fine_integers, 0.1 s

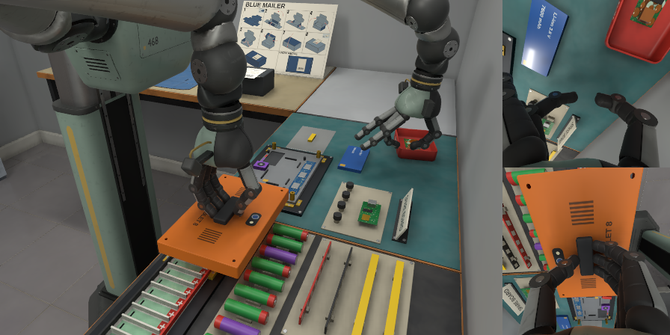R 414 -266 95, 1 1 -100, -100 0 -1, 19, tips 0 -19 145, 23 17 146, 0 17 146, -23 17 146. L 664 126 65, -9 -3 -100, 91 40 -9, 23, tips 0 21 129, 23 -102 129, 0 -20 130, -23 -100 132. Base. Camera 668 -722 467, -36 79 -50, 91 41 -1
41444,-26597,9494,-22138,22113,-37,1851,0,-1902,14504,2303,1715,14619,0,1719,14644,-2303,1710,14617,66425,12555,6466,-16813,-25818,1139,2338,0,2149,12859,2303,-10245,12909,0,-1959,13016,-2303,-9960,13184,0,0,0

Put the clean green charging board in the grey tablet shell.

41462,-26624,9507,-22135,22111,-36,341,0,-63,13778,2303,464,14146,0,714,14335,-2303,453,14125,65622,8535,6339,-21687,-21783,796,2362,0,2143,12860,2303,-10190,12935,0,-1970,13008,-2303,-10301,12848,9,9,2
